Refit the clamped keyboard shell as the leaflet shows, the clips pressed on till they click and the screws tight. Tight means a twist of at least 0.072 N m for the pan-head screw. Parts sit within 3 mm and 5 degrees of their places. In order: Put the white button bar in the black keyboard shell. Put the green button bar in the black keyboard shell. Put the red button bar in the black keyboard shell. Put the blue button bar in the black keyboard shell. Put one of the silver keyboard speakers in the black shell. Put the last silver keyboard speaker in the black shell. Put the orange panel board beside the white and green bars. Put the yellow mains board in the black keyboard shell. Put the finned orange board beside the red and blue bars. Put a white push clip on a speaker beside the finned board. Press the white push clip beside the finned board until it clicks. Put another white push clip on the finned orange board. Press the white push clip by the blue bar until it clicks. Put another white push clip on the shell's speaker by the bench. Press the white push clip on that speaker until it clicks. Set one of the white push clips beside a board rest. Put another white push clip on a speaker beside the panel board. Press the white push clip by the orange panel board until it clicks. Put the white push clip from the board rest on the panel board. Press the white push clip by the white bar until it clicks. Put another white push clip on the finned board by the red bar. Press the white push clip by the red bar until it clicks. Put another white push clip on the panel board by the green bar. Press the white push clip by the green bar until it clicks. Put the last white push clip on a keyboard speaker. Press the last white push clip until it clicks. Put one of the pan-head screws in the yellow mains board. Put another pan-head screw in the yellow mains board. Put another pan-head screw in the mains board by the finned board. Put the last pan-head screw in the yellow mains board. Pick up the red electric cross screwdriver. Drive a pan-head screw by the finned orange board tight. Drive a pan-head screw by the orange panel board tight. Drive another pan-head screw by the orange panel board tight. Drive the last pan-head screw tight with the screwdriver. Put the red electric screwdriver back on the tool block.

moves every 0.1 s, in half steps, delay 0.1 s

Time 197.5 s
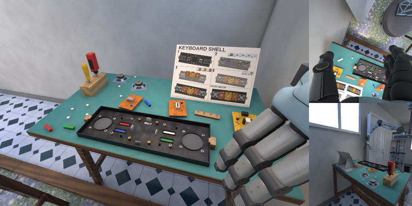C537 R546559282500600500400500491152t500408676i530590678m500590678r470590678e492403229

hold
Ri500503499r500503499
Ri500513494r500513494
Ri500520490r500520490
Ri500528483r500528483
Ri500522485r500522485
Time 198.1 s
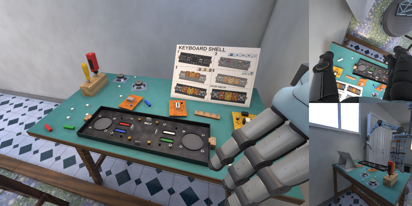C537 R546559282500600500400500491152t500408676i530611668m500590678r470611668e492403229

Ri500512491r500512491
Ri500506495r500506495
Ri500503497r500503497
hold
R492506509t500504500m500497500
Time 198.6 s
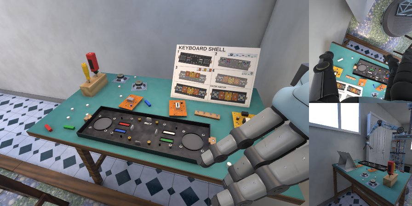C537 R546559282500600500400500491152t500407676i530623659m500590678r470623659e492403229

R481514523t500507500m500493500
R466526542t500510500m500490500
R454536558t500510500m500490500
R445540569t500510499m500490499
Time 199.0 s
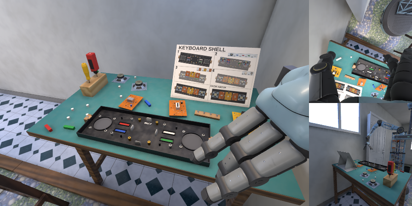C537 R541564289500600501400500491142t500416676i530621660m500581679r470621660e492405237

R442538574t500508499m500490499
R438534578t500507500m500490500
R436532577t500506500m500490500
R436528580t500507500m500489500
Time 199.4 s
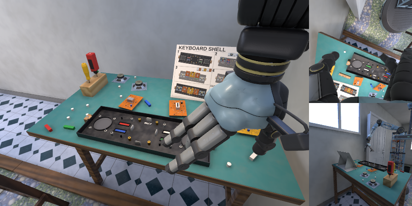C537 R528572305500600500400500491120t500426676i530621660m500568678r470621660e490408253

R436522580t500507500m500488500
R435516581t500508500m500488500
R434512583t500508500m500488500
R436508580t500509500m500489500
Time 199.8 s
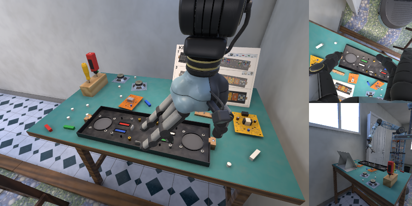C537 R514577323500600500400500491097t500433676i530621660m500554678r470621660e485410270

R440504575t500509499m500489500
R449502562t500509499m500489500
R462502546t500509500m500488500
R478500526t500509500m500488500
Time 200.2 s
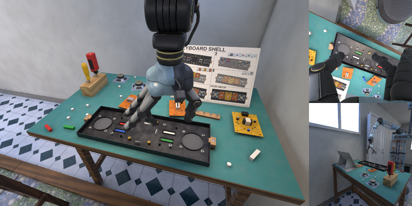C537 R502578338500600500400500491075t500443676i530621660m500541678r470621660e479410281

R492500509500500500500t500510500m500488500
Rt500511500m500488500
Rt500512500m500495500
Rt500512500m500495500
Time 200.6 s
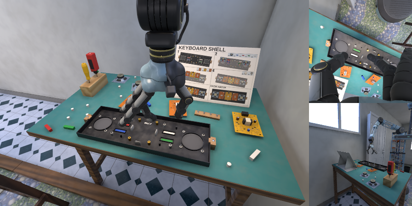C537 R500578340500600500400500491049t500454676i530621660m500527678r470621660e478410282

Rt500512500m500497500
Rt500512500
Rt500512500
Rt500503499i500503497m500493498r500503497 B503500496
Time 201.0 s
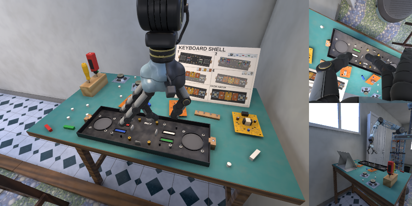C537 R500578340500600500400500491032t500468676i530621660m500523678r470621660e478410282

Rt500509497i500500499m500482494r500500499 B511500487
Rt500502500i500504497m500501500r500504497 B523500475
Rt500503500m500501500 B534499463
R500502503t500500501i500505496m500510503r500505496 B543498452
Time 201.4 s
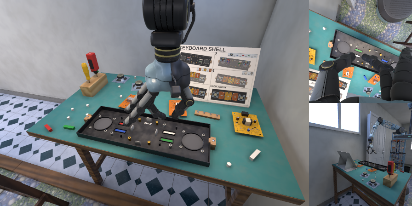C537 R506578340500600500400500496018t500474675i530620662m500516676r470620662e482410285

Ri500504496r500504496 B551497444
R503500497 B558497438
B563496433
Ri500501499r500501499 B565496430
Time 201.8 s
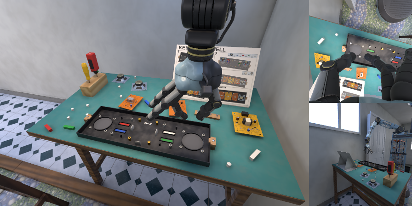C537 R528578339500600500401500514025t500474675i530624657m500522678r470624657e495410288

B565496430
B563496432
B559496436
B553497444
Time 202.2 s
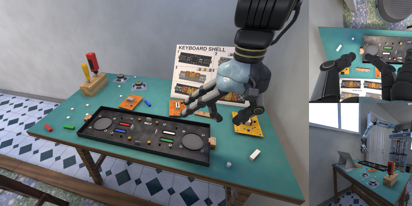C537 R553578332500600500406500534025t500474675i530625657m500523678r470625657e510410290

B545498453
B536498461
R498498499 B525499471
R498498499 B514499485
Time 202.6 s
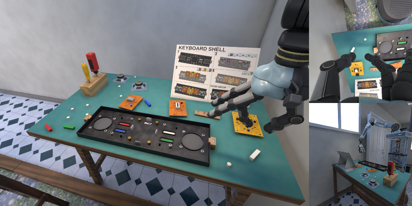C537 R569578325500600500412500547025t500474675i530625657m500523678r470625657e519410289

R497498503
hold
hold
hold
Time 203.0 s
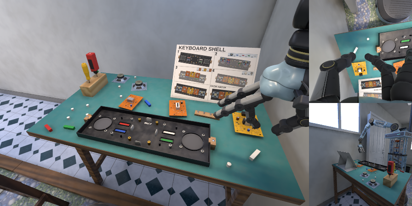C537 R570578326500600500412500548025t500474675i530625657m500523678r470625657e520410290

hold
hold
R506514505500502500500 B500500500
R515532510500504500500
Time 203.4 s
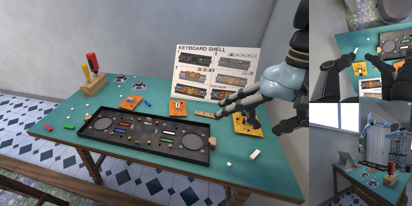C537 R571578325500600500413500549025t500474675i530625657m500523678r470625657e520412290

R524550518500512500500
R529562524500522500500
R532570527498528499500
R535574529500530497500
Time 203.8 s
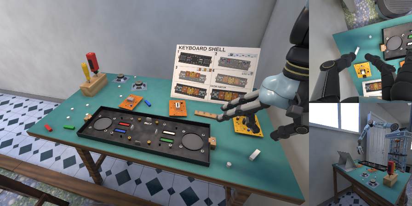C537 R576590330499600500419499559025t500474675i530625657m500523678r470625657e525425296

R537576528500530497500
R532576527501530498500
R526574522501528498500
R520572517500522497500
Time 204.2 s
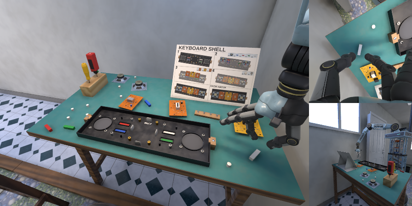C537 R583607336499600500435499576025t500474675i530625657m500523678r470625657e528444303

R511558509500512497500
R505540504
R501518498
hold
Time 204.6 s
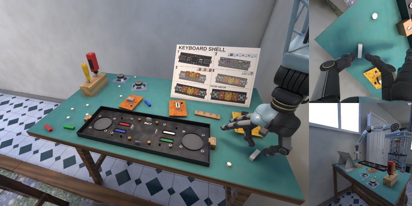C537 R586618337500600500441500581025t500474675i530625657m500523678r470625657e528453306

R499500502
hold
hold
hold
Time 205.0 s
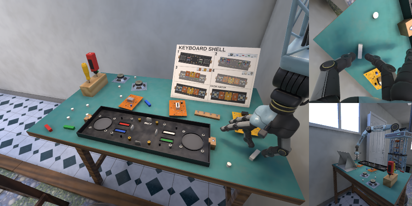C537 R586618337500600500441500581025t500474675i530625657m500523678r470625657e528453306

R500502500
R500506500
R498510499500502500500
R500510500
R499510502
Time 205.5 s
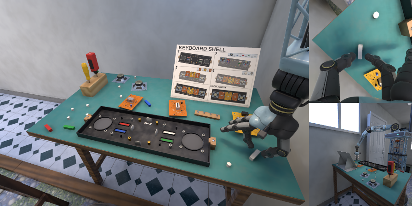C537 R585620337500600500441500581025t500474675i530625657m500523678r470625657e528455306

R499510502
R500510500
R500510500
R500510500
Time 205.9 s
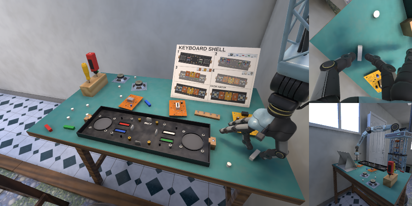C537 R585622337500600500441500581025t500474675i530625657m500523678r470625657e528457307

hold
R500504500
hold
R497504500
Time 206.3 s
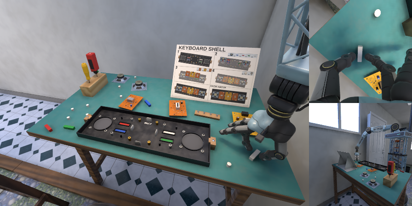C537 R585624337500600500441500581025t500474675i530625657m500523678r470625657e528458307

R500502500
R500502500
R500502500
R500504500
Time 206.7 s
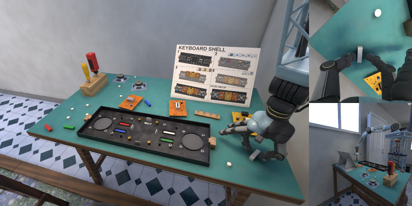C537 R585624337500600500441500581025t500474675i530625657m500523678r470625657e528459307

R500504500
hold
R500502500
R500504500
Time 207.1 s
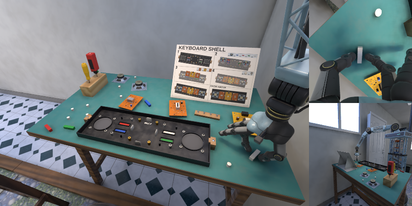C537 R585625337500600500441500581025t500474675i530625657m500523678r470625657e528460307

hold
R499504502
R497504500
R498504499
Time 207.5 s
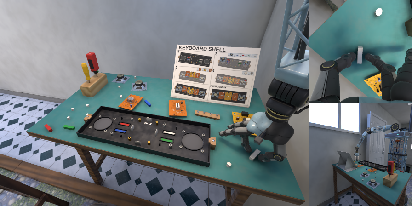C537 R585626338500600500441500581025t500474675i530625657m500522678r470625657e528460307

R500500500t500501500i500499501m500497499r500499501
Rt500504499i500495504m500493498r500495504
Rt500506498i500493506m500489496r500493506
Rt500506498i500492506m500491497r500492506
